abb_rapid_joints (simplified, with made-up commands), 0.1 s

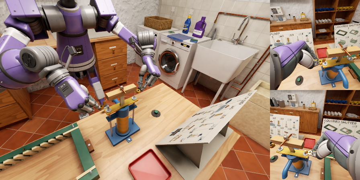R joints 71 39 -42 107 48 -73 64, 568 -92 248, 5 50 -87, 99 -11 0, 0, tips 15 35 125, 18 48 125, 6 45 63, -10 44 55. L joints 64 37 -32 108 47 -77 59, 566 117 247, 6 -50 -87, -99 -13 0, 0, tips 17 -38 124, 20 -52 126, 6 -45 63, -10 -43 56. Torso joints 473. Base. Camera 877 -166 572, -61 48 -63, 58 81 5
T_ROB_R: MoveAbsJ [70.7,38.7,-41.6,107.2,47.8,-72.8,64.3], v10, fine, tool0;
T_ROB_R: g_MoveTo 0.0;
T_ROB_R: Set_thumb [15.1,35.2,124.5];
T_ROB_R: Set_index [18.2,48.2,124.6];
T_ROB_R: Set_middle [6.2,45.4,62.5];
T_ROB_R: Set_ring [-10.0,43.6,55.5];
T_ROB_L: MoveAbsJ [64.4,37.1,-31.7,108.1,46.6,-76.7,58.8], v10, fine, tool0;
T_ROB_L: g_MoveTo 0.0;
T_ROB_L: Set_thumb [17.5,-38.2,123.9];
T_ROB_L: Set_index [20.0,-51.5,125.7];
T_ROB_L: Set_middle [6.3,-44.6,62.7];
T_ROB_L: Set_ring [-10.1,-43.0,56.1];
Set_torso [473.2];
Set_base [0.0,0.0,0.0];

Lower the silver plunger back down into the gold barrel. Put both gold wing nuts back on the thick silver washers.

T_ROB_R: MoveAbsJ [71.3,36.6,-42.5,105.9,46.5,-73.0,64.7], v100, fine, tool0;
T_ROB_R: Set_thumb [20.7,52.8,118.5];
T_ROB_R: Set_index [18.6,39.7,121.1];
T_ROB_R: Set_middle [6.3,45.4,62.4];
T_ROB_L: MoveAbsJ [65.2,35.2,-32.9,107.0,45.2,-76.8,59.3], v80, fine, tool0;
T_ROB_L: g_MoveTo 0.5;
T_ROB_L: Set_thumb [20.5,-51.9,119.0];
T_ROB_L: Set_index [19.5,-37.7,119.6];
T_ROB_L: Set_middle [6.2,-44.6,62.6];
T_ROB_L: Set_ring [-10.1,-42.3,56.0];
